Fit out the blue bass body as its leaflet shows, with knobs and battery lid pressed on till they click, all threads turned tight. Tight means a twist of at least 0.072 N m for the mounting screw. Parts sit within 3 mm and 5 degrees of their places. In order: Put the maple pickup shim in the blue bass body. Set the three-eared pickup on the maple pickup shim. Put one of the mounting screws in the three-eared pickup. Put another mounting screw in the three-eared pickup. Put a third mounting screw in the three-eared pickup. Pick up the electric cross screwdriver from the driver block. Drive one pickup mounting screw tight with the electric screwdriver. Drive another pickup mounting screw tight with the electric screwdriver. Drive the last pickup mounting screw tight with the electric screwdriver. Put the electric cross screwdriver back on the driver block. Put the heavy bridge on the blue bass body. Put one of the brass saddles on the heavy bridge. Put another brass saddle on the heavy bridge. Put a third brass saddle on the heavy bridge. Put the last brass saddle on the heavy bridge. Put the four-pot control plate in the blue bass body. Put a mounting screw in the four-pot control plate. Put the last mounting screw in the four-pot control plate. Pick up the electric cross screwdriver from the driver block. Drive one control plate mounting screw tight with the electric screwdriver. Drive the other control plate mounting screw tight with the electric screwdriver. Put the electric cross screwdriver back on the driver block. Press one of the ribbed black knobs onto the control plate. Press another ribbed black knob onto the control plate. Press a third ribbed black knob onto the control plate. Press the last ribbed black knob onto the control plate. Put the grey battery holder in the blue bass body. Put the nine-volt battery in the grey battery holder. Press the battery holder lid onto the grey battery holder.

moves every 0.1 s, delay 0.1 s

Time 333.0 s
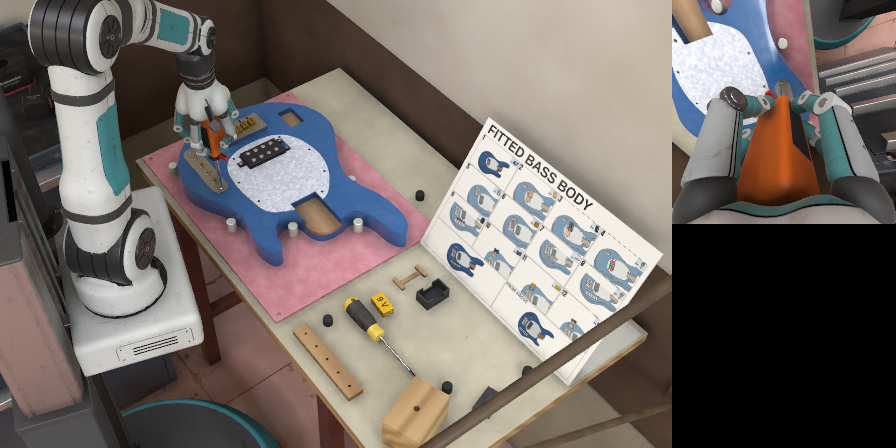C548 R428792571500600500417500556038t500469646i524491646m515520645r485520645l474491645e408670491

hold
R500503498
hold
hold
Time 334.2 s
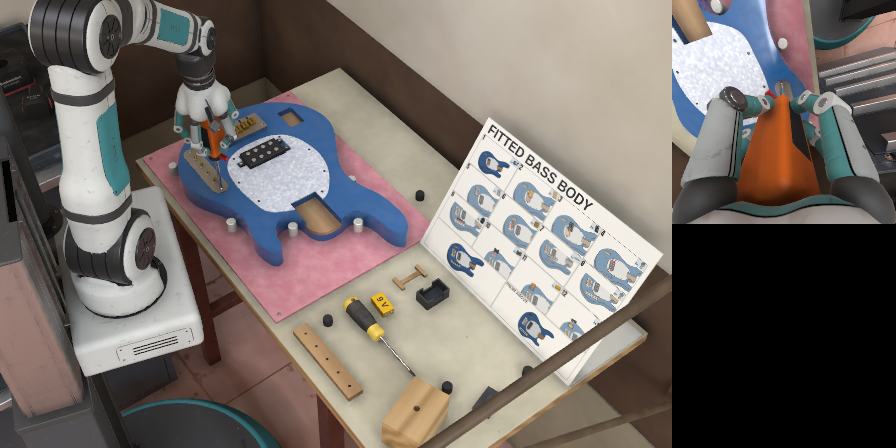C548 R428792571500600500417500556038t500469646i524491646m515520645r485520645l474491645e408670491

R500503499
hold
R501503498
Rm492468481r511464475l543510468
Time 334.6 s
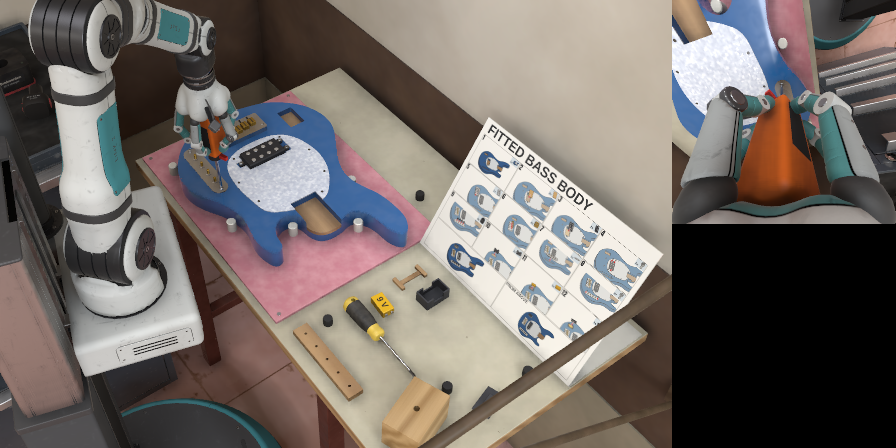C548 R429792571500600500417500556038t500469646i524491646m515520645r485520645l474490645e408670491

hold
hold
hold
hold
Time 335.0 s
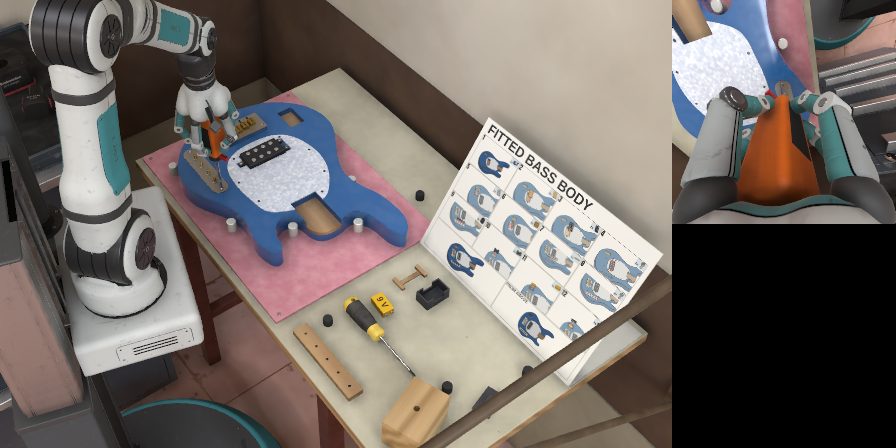C548 R429792571500600500417500556038t500469646i524491646m515520645r485520645l474490645e408670491

hold
hold
hold
Rl544509467
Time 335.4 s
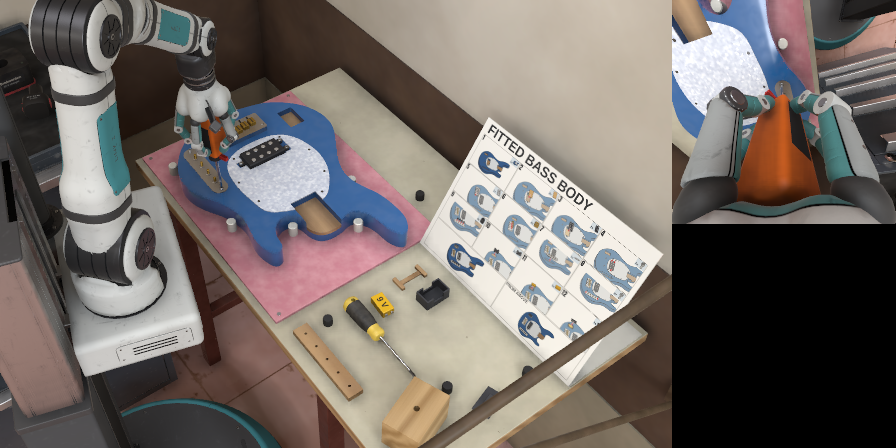C548 R428792571500600500417500556038t500469646i524490646m516519645r486521645l474491645e408670491

hold
Rt500534478i457513465m488471481r507462474l543505467
Ri456515465m485473482r504460475l543502468
Ri456517465m483474482r502460475l542500468
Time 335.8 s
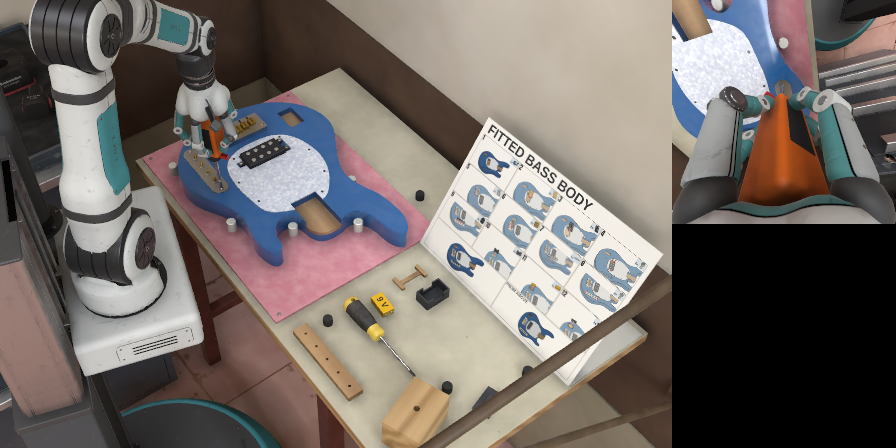C548 R428792571501600500416501554039t500469646i526487646m521517645r492523644l476495644e408670491

R500502497500502501500
R500501497500499501500m482474482l543499468
R501500498500497500500i457518464l542498469
R501499498500495500500m482474481r502460475l541497471
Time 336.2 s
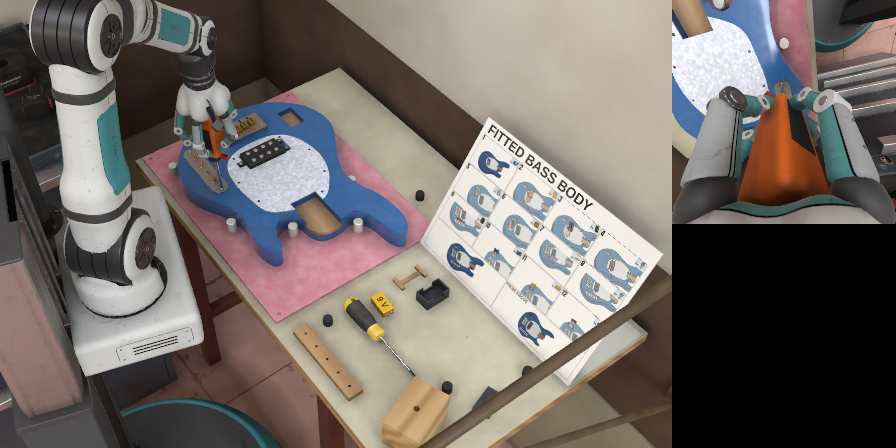C548 R428792571500600500414500551038t500469646i526488646m520518646r490522644l476493645e408670491

R501499498500494500500
R501498498501496500500
R501496499500498500500t501535478i455517461m484473481r504462475
R500487501500500500500
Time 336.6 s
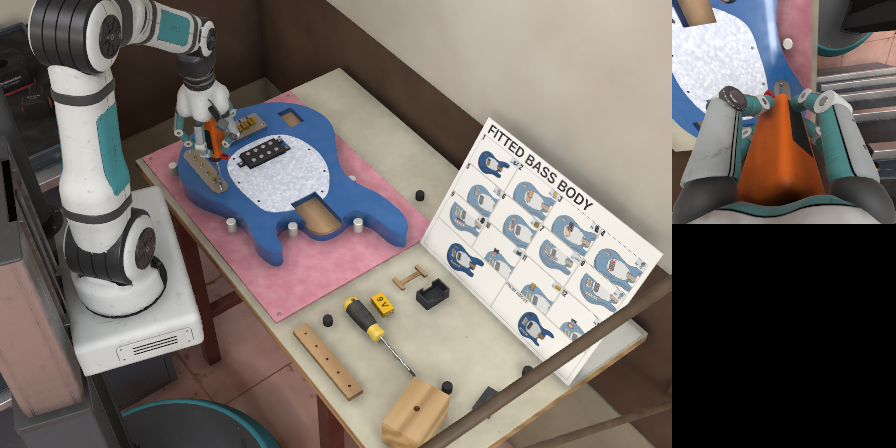C548 R428792571500600500410500543038t500469646i525490646m517519645r487520645l475491645e408670491

R497478505
R487473517t500534480i458516466m474468468r523467469l539515469
R476473529
R470477540
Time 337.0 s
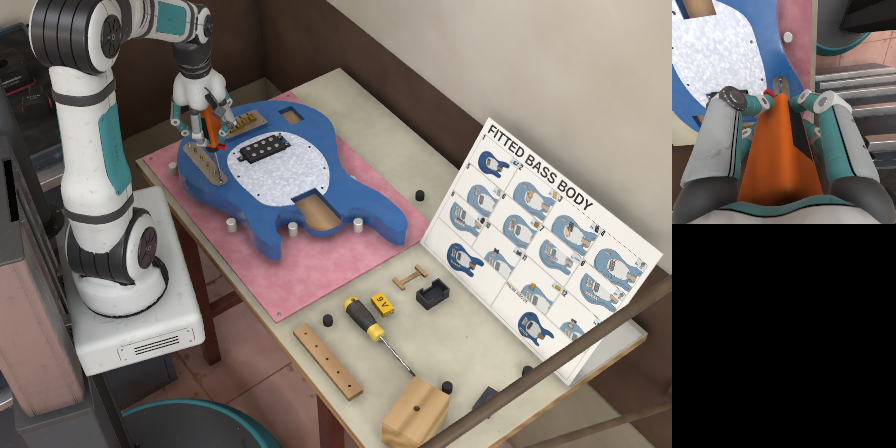C548 R425786576501600498410502543038t500470645i525490646m517519646r490523646l475494645e407670492

R467482547r519464466l539510468
R467489545t500531482r518464468l539508469
R474497535502501503500
R483502523t500532481m476467468r518466471l539510469
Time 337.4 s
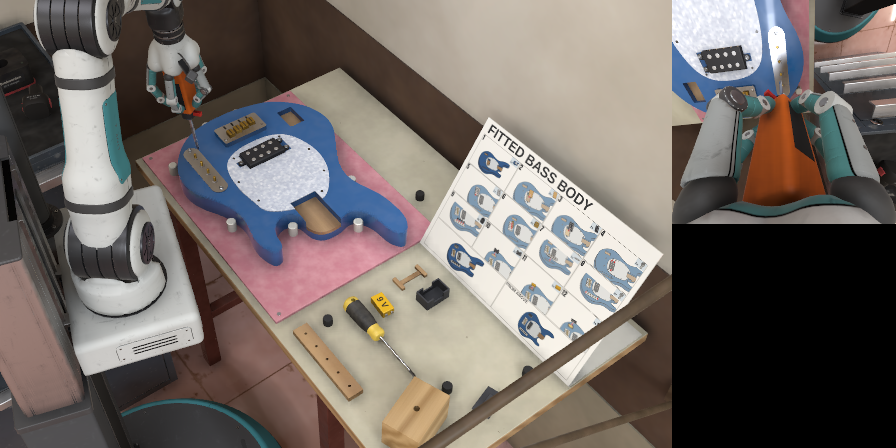C548 R411782596500600499410501544037t500470645i525491646m516520646r491522645l475494645e405673504

R490506512
R496504504
hold
hold
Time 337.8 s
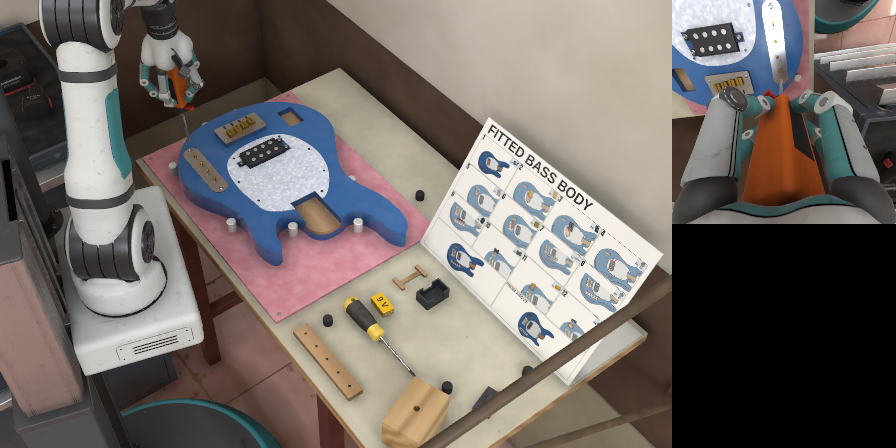C548 R409784599499600500410499544037t500470645i525491646m516520646r491522645l474494645e405675508

hold
R500498499500500499500
Rt500533480i458514466m477467469r518466472
hold
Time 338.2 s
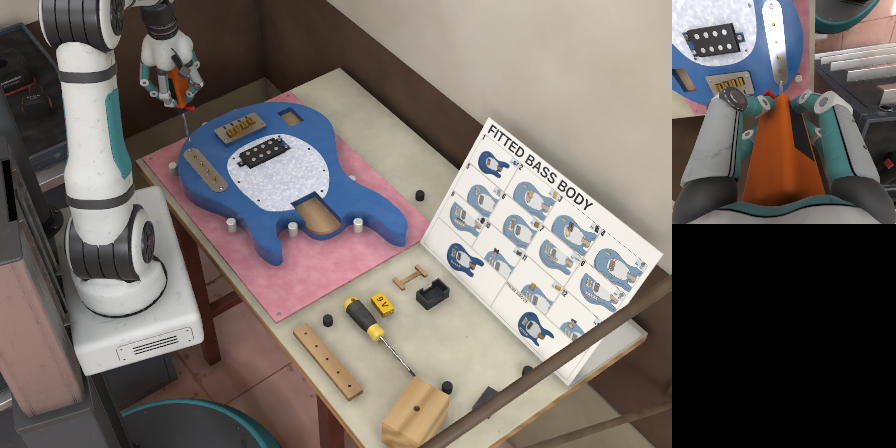C548 R409784599500600500410500544037t500470645i525491646m516520646r491522645l475494645e405675508

hold
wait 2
R499506501500500501500
R498513503501500502500
R499514504501500502500
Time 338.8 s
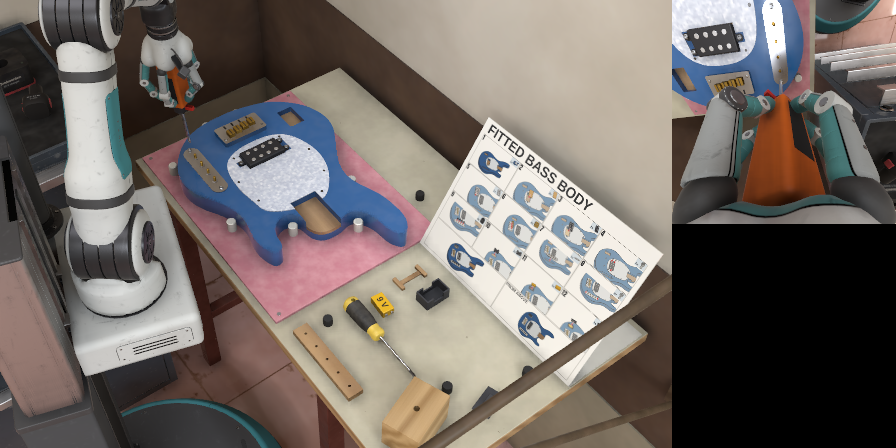C548 R408786600499600500410499544037t500470645i525491646m516520646r491522645l475494645e405675510

R500511502
R500508501i457513466m478467470r518467473
R500505499
R500503498
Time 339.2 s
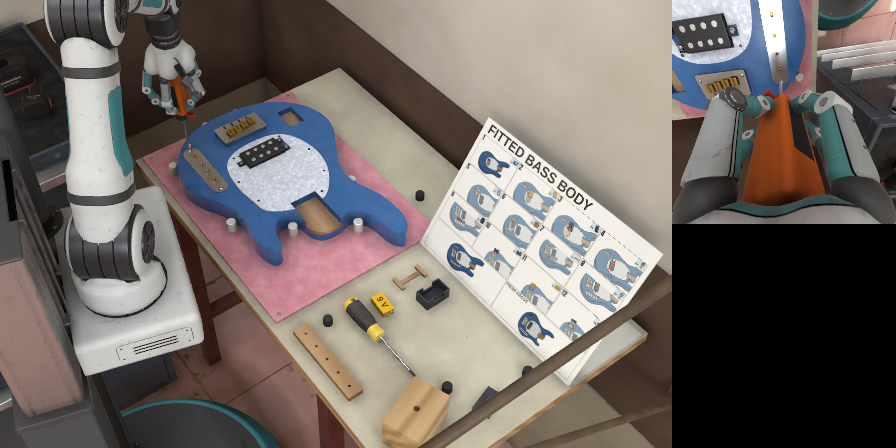C548 R408791601498600501410497544037t500470645i525490646m516520646r492522645l475494645e405677512

R500504498
hold
hold
Rt500533479i457513465r516467474
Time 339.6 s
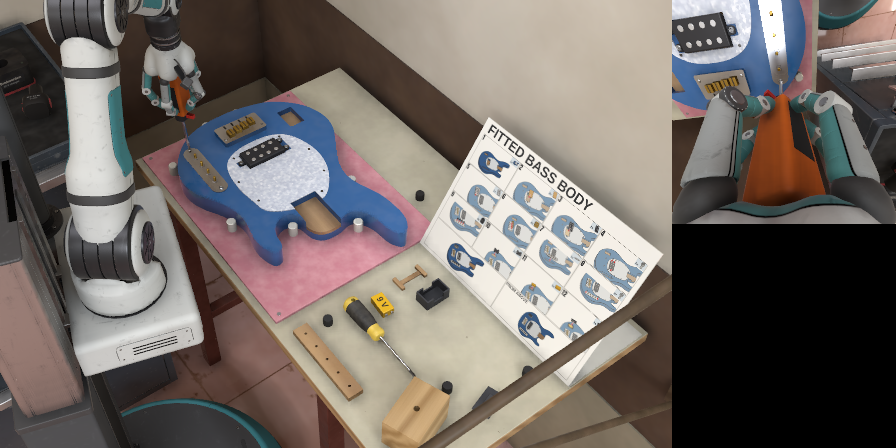C548 R408791601498600501410497544037t500470645i525490646m516520646r492522644l475495645e405677512

hold
hold
hold
hold
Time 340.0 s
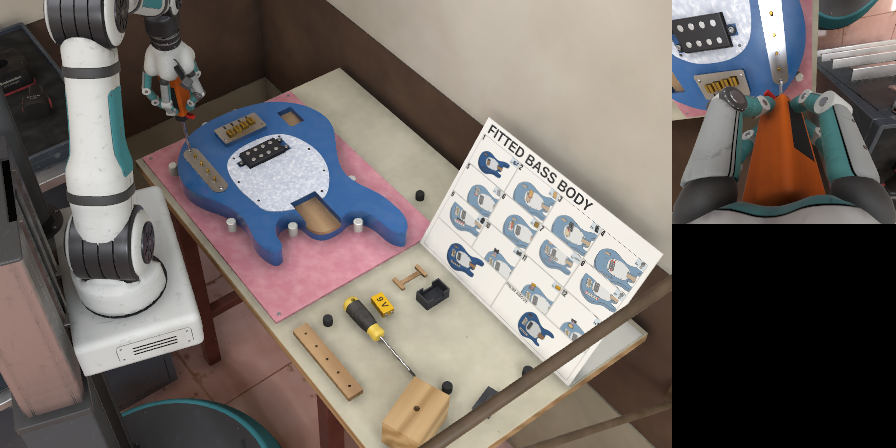C548 R408791601498600501410497544037t500470645i525490646m516520646r492522644l475495645e405677512

hold
R500503498
hold
hold
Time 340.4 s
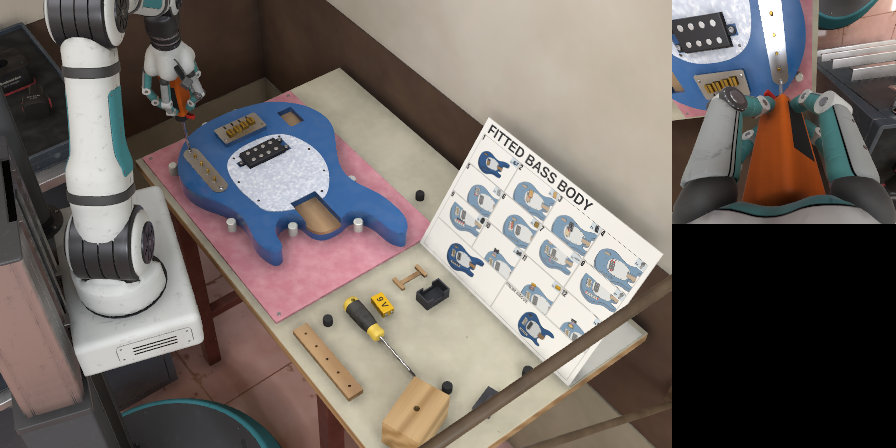C548 R408791601498600501410497544037t500470645i525490646m516520646r492522645l475495645e405677512

Rm478467471r516467475
hold
R501503498
hold
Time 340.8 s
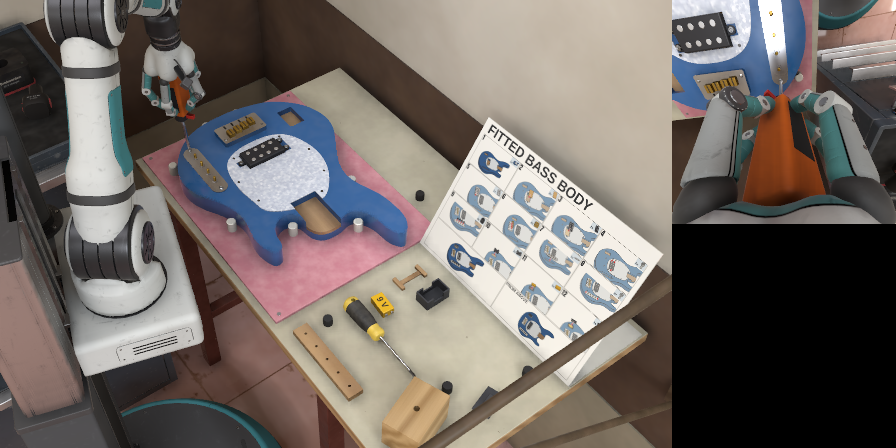C548 R408791601498600501410497544037t500470645i525490646m516520646r492522645l475495645e405677512

hold
R500503499
hold
Rt500534478m479467471r516467476
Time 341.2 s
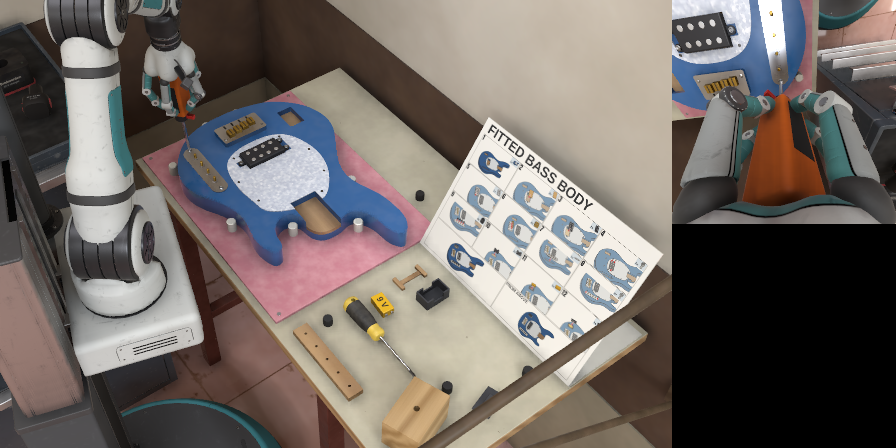C548 R408791601498600501410497544037t500470645i525490646m516520646r492522645l475495645e405677513

R501503498
hold
hold
R500503498
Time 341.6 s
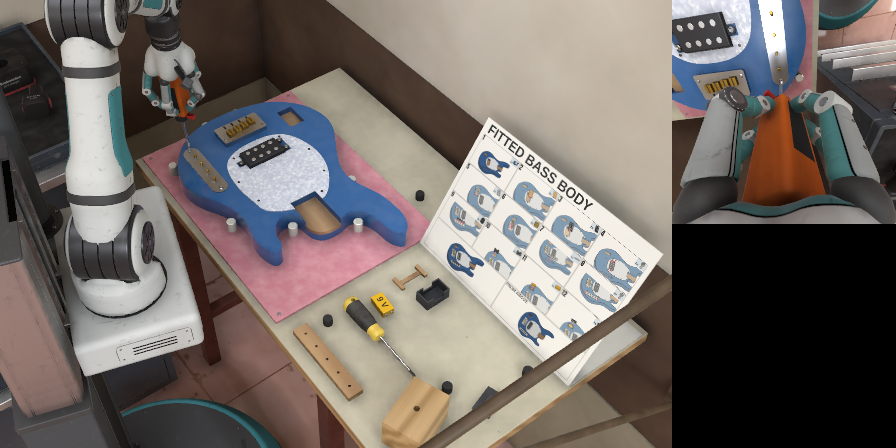C548 R408791601498600501410497544037t500470645i525490646m517520646r492523645l475495645e405677513

hold
hold
hold
hold
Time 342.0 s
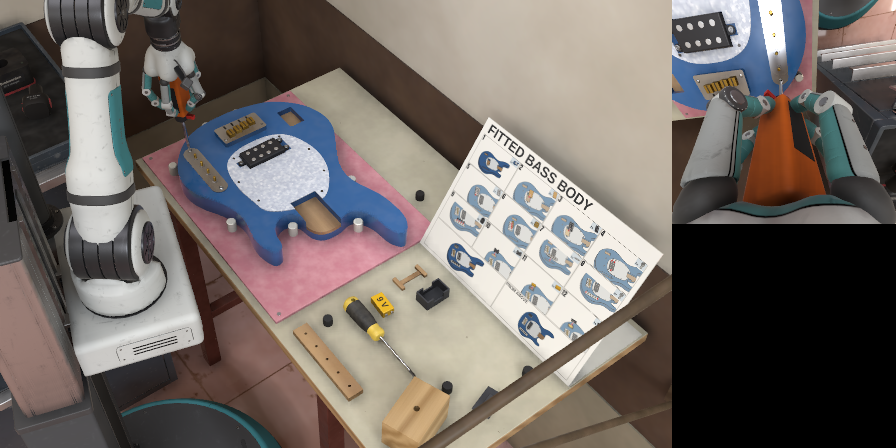C548 R408792601498600501410497544037t500470645i525490646m517520646r492523645l475495645e405677513

R501503498i456513464m479467472r515467477
Rt500534477l540509468
hold
hold
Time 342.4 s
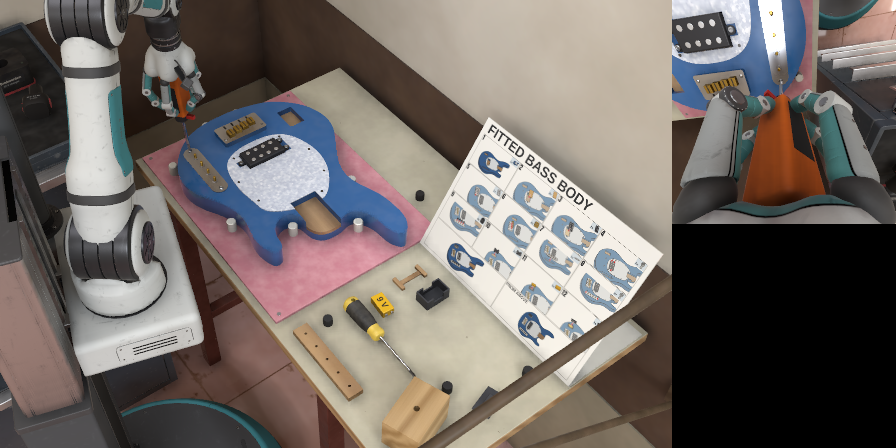C548 R408792601498600501410497544037t500470645i525490646m517520646r492523645l475495645e405677513

R500503498
hold
R501503498500500500500
hold
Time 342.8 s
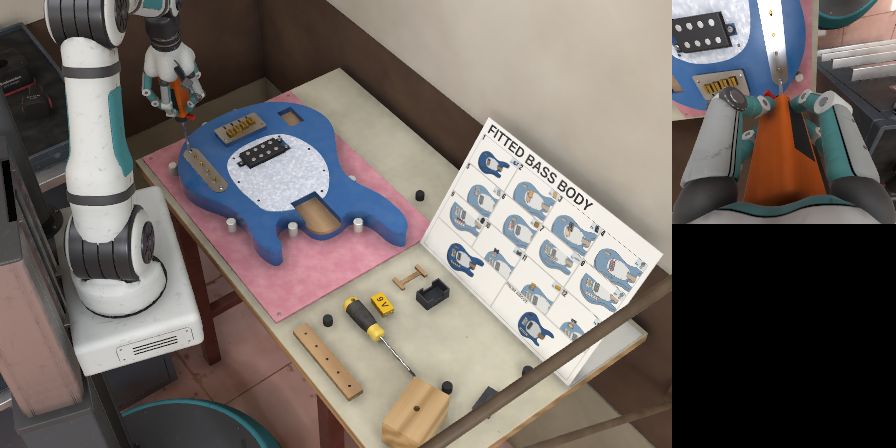C548 R408792601497600501410497544037t500471645i525490646m517520646r492523645l475495645e405677513

hold
R500503499
hold
hold
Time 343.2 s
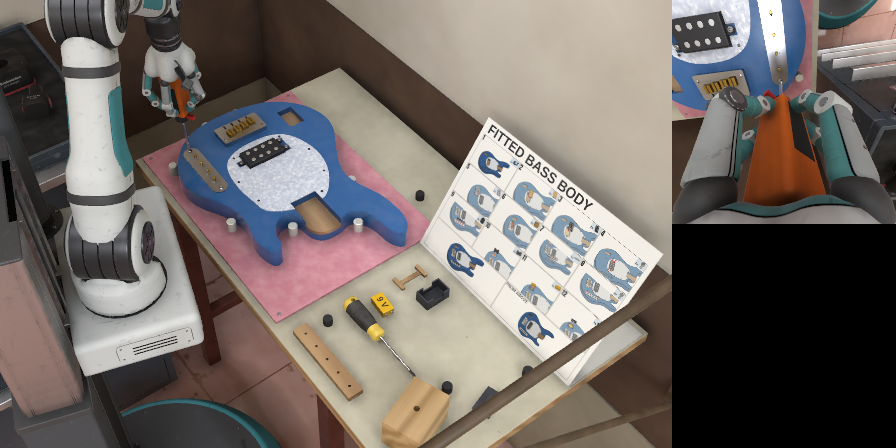C548 R408792601497600501410497544037t500471644i525490646m517520646r492523645l475495645e405677513

R501503498i456513463m480466473r515468478
hold
hold
hold
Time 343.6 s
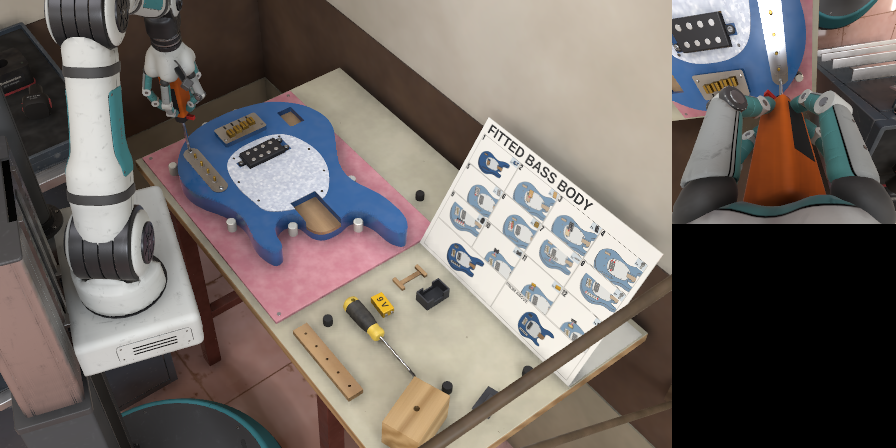C548 R408792601497600501410497544037t500471644i525490646m517520646r492523645l475495645e405677513

hold
R500503498
hold
R501503498
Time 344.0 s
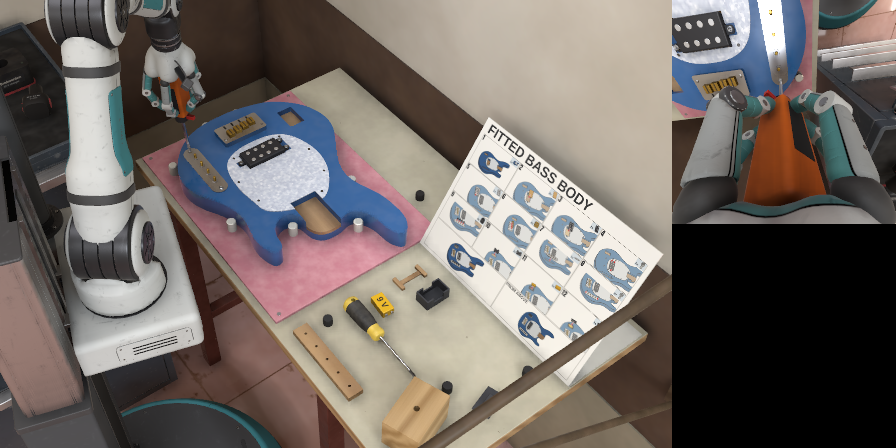C548 R408792601497600501410497544037t500471644i525490646m517520646r492523645l475495645e405677513

Rt500534477m479467473r513467479l540507469
hold
Ri456516463m476469473r509466480l539504470
hold
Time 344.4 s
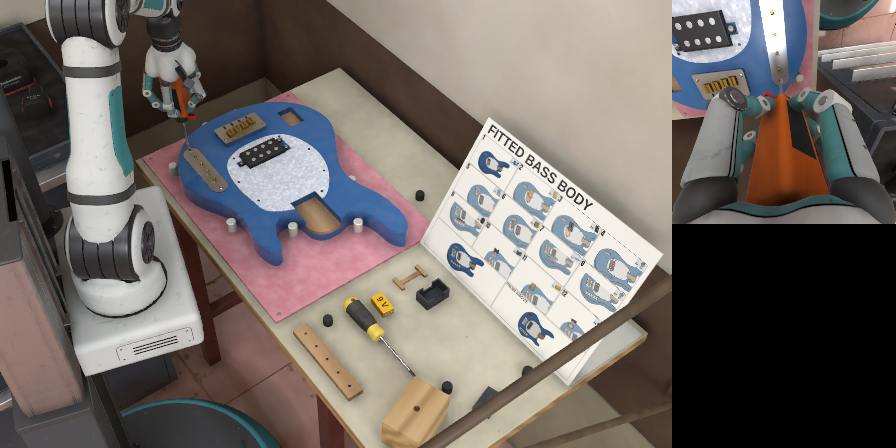C548 R408792601497600501410497542038t500471644i526488646m520518646r496524644l476498645e406677513

Rt500535476m474470473r507465480l539502470
hold
Ri456518462r506465480l539501470
hold
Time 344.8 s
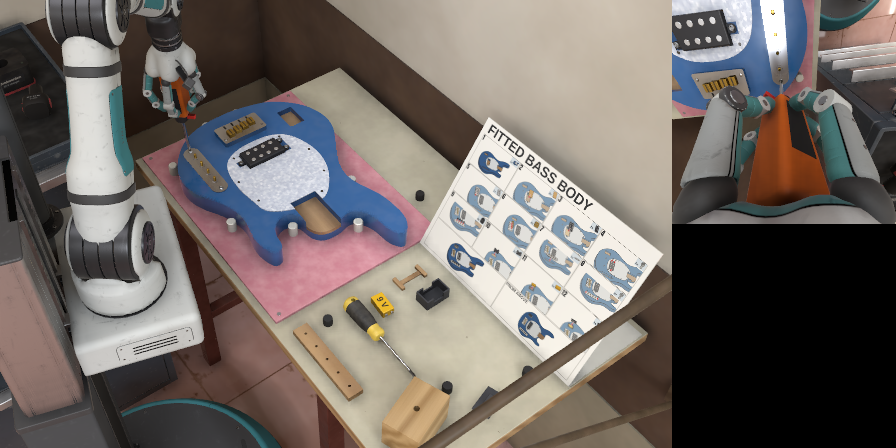C548 R408792601497600501409497542038t500471644i526488646m520518646r496524644l476497645e406677513

Rm473471473l540500470
hold
hold
R500502498501500500500i456519462r505464480l540499469
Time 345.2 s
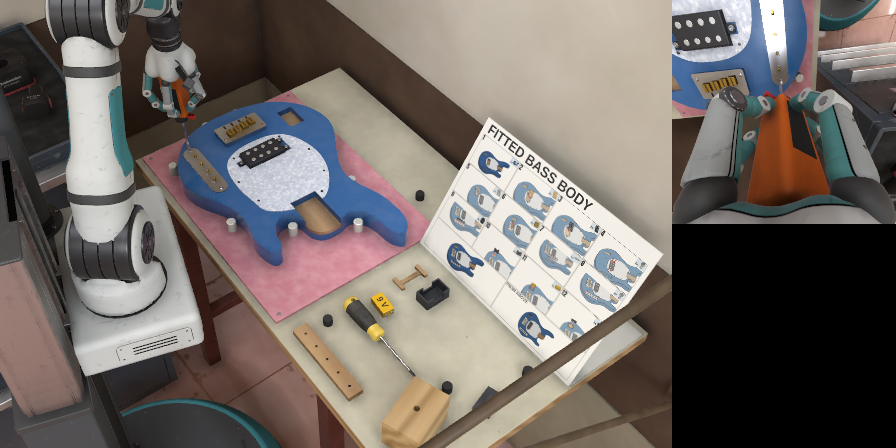C548 R408792601497600501409497541038t500471644i526488646m519518646r495524645l476497645e405677513

R500501498501496500500
R500500498501494500500
R500499498500494499500
R501498499500496499500
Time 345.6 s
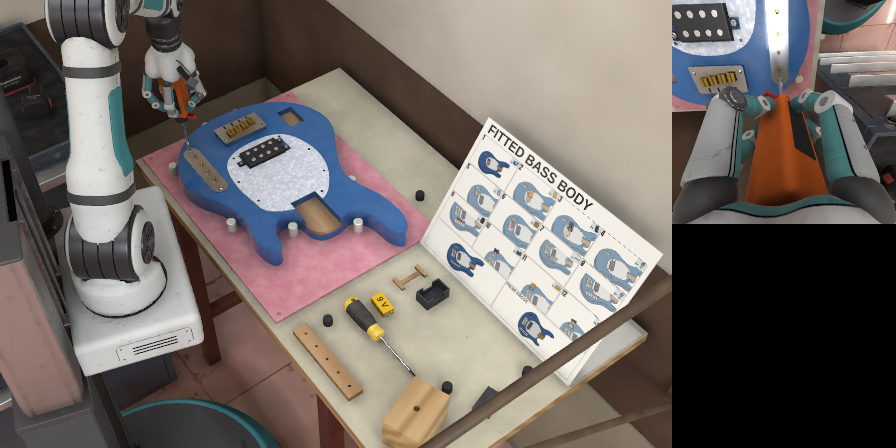C548 R408792601497600501405497532037t500471644i525491646m516520646r491523645l475494645e405677513

R501495499501498500500
R501485499i457516461m478469474r510466479l541504468
R503473496
R513464482500503499500t500531482i458514467m475467467r519464467l540510469
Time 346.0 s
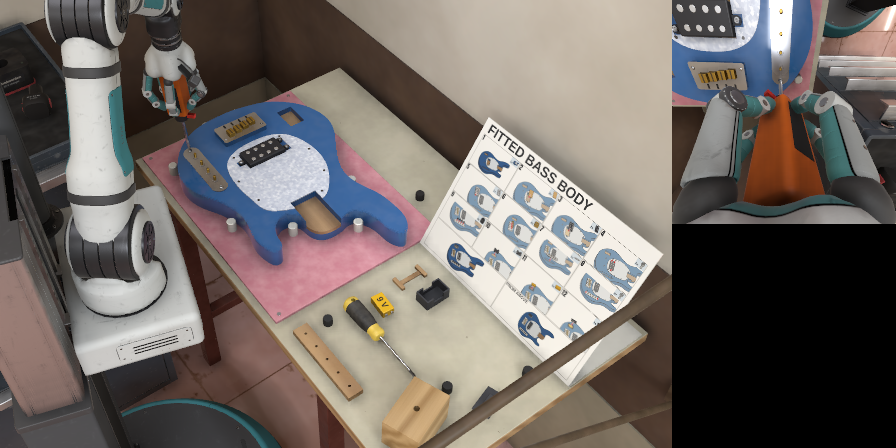C548 R409787600496600501405496530037t500471644i525491646m516520646r491523646l474494645e406676510

R523465466500504499500
R530470456500505499500
R532486454499505499500t500532481m476467468r518465470
R532502454499504499500
